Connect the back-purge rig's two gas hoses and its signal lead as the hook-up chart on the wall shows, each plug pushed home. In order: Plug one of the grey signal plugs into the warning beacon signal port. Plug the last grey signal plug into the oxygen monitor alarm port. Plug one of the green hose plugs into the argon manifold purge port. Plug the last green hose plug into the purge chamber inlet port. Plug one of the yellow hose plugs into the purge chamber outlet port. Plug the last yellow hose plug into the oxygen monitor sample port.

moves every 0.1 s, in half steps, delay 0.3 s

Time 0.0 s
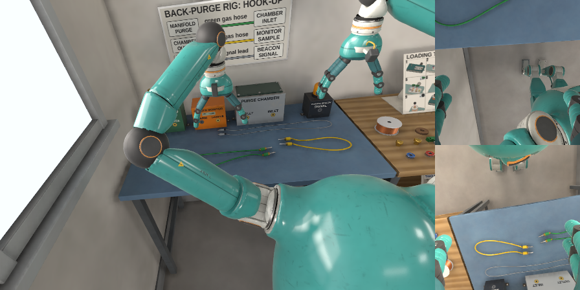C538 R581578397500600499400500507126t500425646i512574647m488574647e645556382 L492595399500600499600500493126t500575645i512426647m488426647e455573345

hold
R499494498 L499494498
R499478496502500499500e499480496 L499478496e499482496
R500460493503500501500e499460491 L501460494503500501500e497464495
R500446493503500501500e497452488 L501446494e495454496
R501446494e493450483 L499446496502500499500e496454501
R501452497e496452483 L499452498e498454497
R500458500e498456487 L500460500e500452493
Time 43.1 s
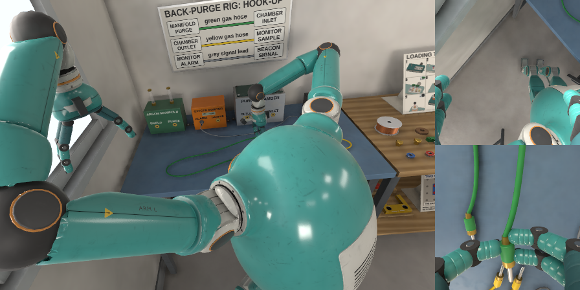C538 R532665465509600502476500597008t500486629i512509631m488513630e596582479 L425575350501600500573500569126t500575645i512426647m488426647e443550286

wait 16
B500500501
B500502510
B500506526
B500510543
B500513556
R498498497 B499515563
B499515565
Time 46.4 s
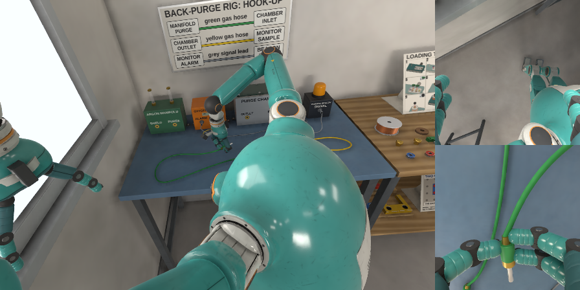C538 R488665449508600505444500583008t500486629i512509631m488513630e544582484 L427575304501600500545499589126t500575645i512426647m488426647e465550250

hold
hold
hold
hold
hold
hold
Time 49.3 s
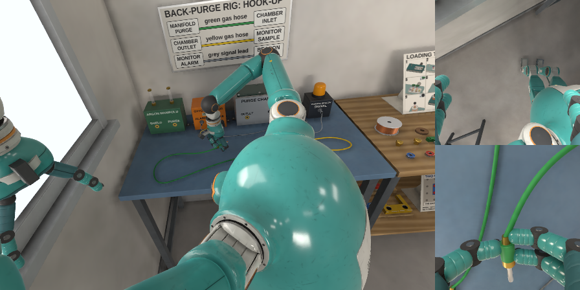C538 R482665453505600508436497577008t500486629i512509631m488513630e540582484 L427575305501600500545500589126t500575645i512426647m488426647e465550250

R398502557509458513500t500518488i500484490m500484491e461508495
R401502557507458514500e461516495
R399500558507458514500e462514494
R402504559507458514500
R404504558506458515500
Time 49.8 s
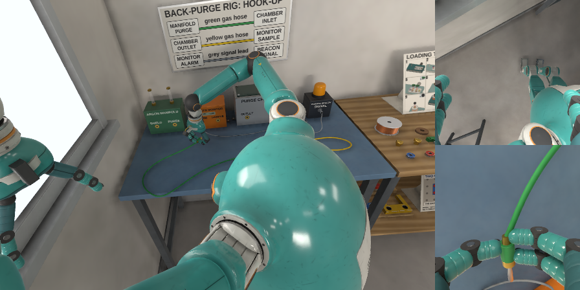C538 R455666468490598515414484548008t500486629i512509631m488513630e528584483 L427575305501600500545500589126t500575645i512426647m488426647e465550250

R413506557503462515500
R426510558502468513500
R449516554501480509500
R473520545501490504500
R488516532t500517489i500485491m500485492
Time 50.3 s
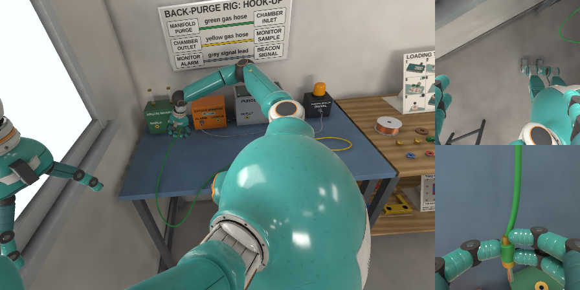C538 R428667483472595512405470512007t500486629i512508631m488513630e517591481 L427575305501600500545500589126t500575645i512426647m488426647e465550250

R497512521501498502500t500514492i500488493m500488494
Rt500513492
R502502503
hold
hold
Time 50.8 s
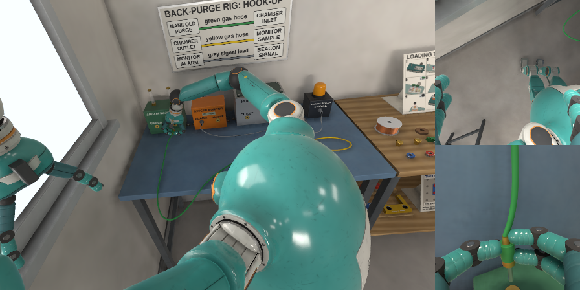C538 R420671494467594510406466501008t500486629i512508631m488513630e512597480 L427575305501600500545500589126t500575645i512426647m488426647e465550250

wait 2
R499500506
R498498511
R498498518503500501500
R497498521
R499498520
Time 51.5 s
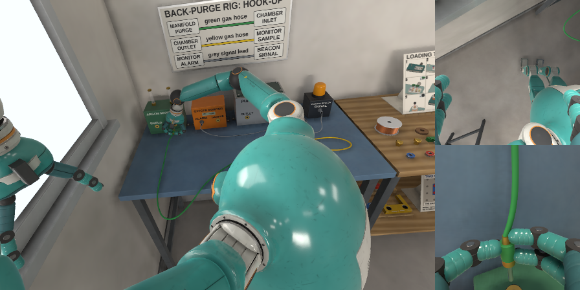C538 R420671495466594510406466501008t500486629i512509631m488513630e512597480 L427575305501600500545500589126t500575645i512426647m488426647e465550250

R500500514
R500500514
R500500514e496498498
R501500519e493498497
R499500520
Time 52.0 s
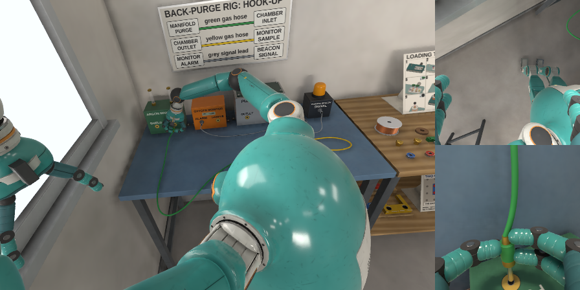C538 R420671500466593511406466501008t500486629i512509631m488513630e511598480 L427575305501600500545500589126t500575645i512426647m488426647e465550250

R498500523
R500500524t500514491
R500500529t500516490i500486491m500486492
R501500530t500518488i500484490m500485491
R500502532m500484491
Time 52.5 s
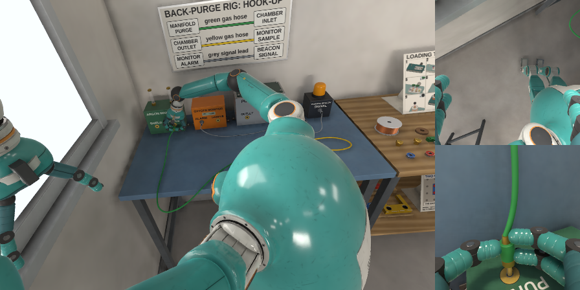C538 R419671504466593511406466501008t500486629i512509631m488513630e510599480 L427575305501600500545500589126t500575645i512426647m488426647e465550250

R500502529
R500500522
R501502516
R501500509
R502502503
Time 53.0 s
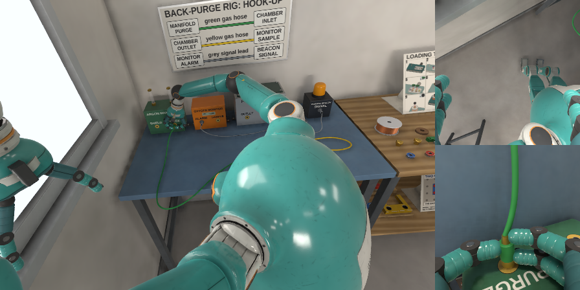C538 R419671508466594511406466501007t500486629i512508630m488512630e509600479 L427575304501600500545499589126t500575645i512426647m488426647e465550250

R502502499
R501500494
hold
Rt500517489i500485491m500485492
Rt500518488i500484490m500484491
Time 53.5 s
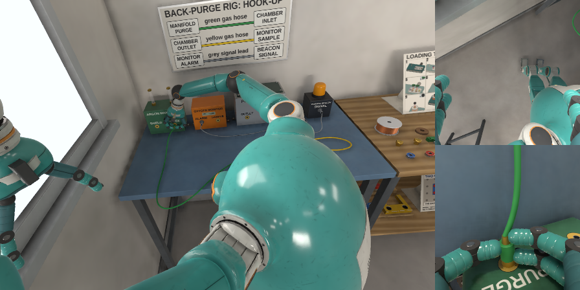C538 R419671508466593511406466501007t500486629i512508630m488512630e509600479 L427575305501600500545500589126t500575645i512426647m488426647e465550250

hold
R499502496
Rt500512492i500491494m500490494
R501502497t500500498i500504498m500501498
Rt500491502i500513500m500509500
R499500498t500489502i500514500m500510500
R501496494t500489503i500513501m500509501
R503490491t500496500i500506501m500504501
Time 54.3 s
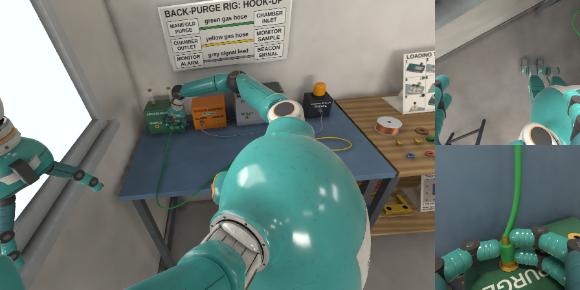C538 R420671508466593511406466501010t500485628i512511630m488514630e509600479 L427575305501600500545500589126t500575645i512426647m488426647e465550250

R504484485501500497500t500500499i500501500m500501500
R504480481500502493500
R501476470499504477500
R497474456497504463500
R500474440496506459500
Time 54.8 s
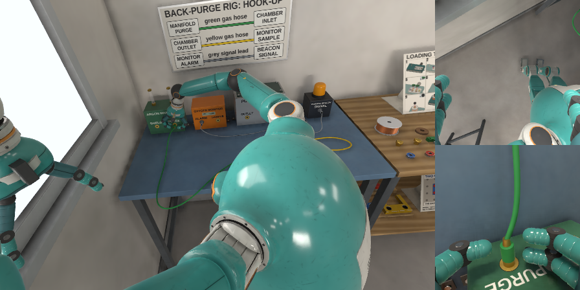C538 R420668505467594511406467501031t500476630i512523631m488523631e510599480 L427575305501600500545500589126t500575645i512426647m488426647e465550250

R510478426499506462500e444476460
R529486415500508476500
R545494409499508488500
R556498404499508496500
R558498396500508500500e542468520
